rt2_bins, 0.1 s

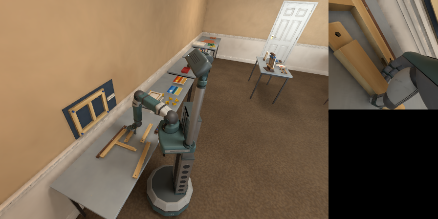R 436 -343 20, -10 -26 -96, 93 -37 0, 40, tips 15 18 125, 21 73 126, 4 73 126. Base. Camera 206 870 1268, -8 -79 -61, -100 7 4

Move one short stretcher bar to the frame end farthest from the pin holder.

0 128 128 128 128 128 128 199 129 136 125 128 124 126 128 125 127 128 128 128
